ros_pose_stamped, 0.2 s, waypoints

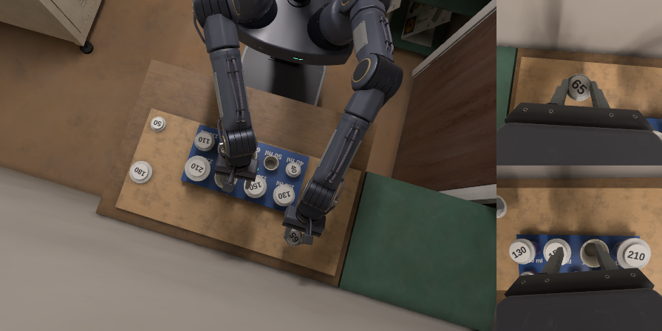R 675 -17 143, 34 3 -94, 9 -100 1, 62. L 779 201 97, 55 -1 -84, -2 -100 0, 42. Base. Camera 761 45 1119, -15 -4 -99, -29 96 0
right_pose: {position: {x: 0.6746, y: -0.0167, z: 0.1426}, orientation: {x: -0.984, y: -0.045, z: -0.175, w: 0.005}}
right_gripper: {position: 0.0616}
left_pose: {position: {x: 0.7791, y: 0.2014, z: 0.0967}, orientation: {x: 0.958, y: -0.008, z: 0.285, w: 0.002}}
left_gripper: {position: 0.0418}
base: {forward: 0.0000, left: 0.0000, turn_left: 0.000}

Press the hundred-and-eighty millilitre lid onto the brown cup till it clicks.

right_pose: {position: {x: 0.6876, y: -0.1102, z: 0.1420}, orientation: {x: -0.985, y: -0.017, z: -0.174, w: 0.000}}
left_pose: {position: {x: 0.7250, y: 0.1477, z: 0.1262}, orientation: {x: 0.959, y: -0.002, z: 0.285, w: 0.004}}
left_gripper: {position: 0.0394}
base: {forward: -0.0005, left: -0.0002, turn_left: 0.000}
